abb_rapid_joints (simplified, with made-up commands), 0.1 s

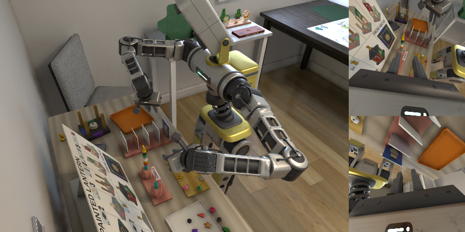R joints 99 24 -97 109 -67 102 34, 313 -97 181, -31 -27 -91, 76 -65 -6, 24. L joints 31 78 -19 106 -49 76 -60, 397 267 265, 14 -81 -57, -99 -16 0, 32. Torso joints 469. Base. Camera 678 885 1003, -34 -69 -64, -89 45 -1
T_ROB_R: MoveAbsJ [98.8,23.9,-97.1,108.8,-67.0,101.8,34.5], v10, fine, tool0;
T_ROB_R: g_MoveTo 23.7;
T_ROB_L: MoveAbsJ [31.4,78.5,-18.8,106.1,-48.9,76.0,-60.1], v10, fine, tool0;
T_ROB_L: g_MoveTo 31.7;
Set_torso [468.7];
Set_base [0.0,0.0,0.0];

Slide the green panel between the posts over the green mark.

T_ROB_R: MoveAbsJ [99.9,20.4,-100.7,109.6,-70.1,98.9,27.9], v150, fine, tool0;
T_ROB_L: MoveAbsJ [22.9,88.0,-16.4,101.2,-39.4,77.1,-71.9], v400, fine, tool0;
Set_base [0.1,-0.2,0.0];
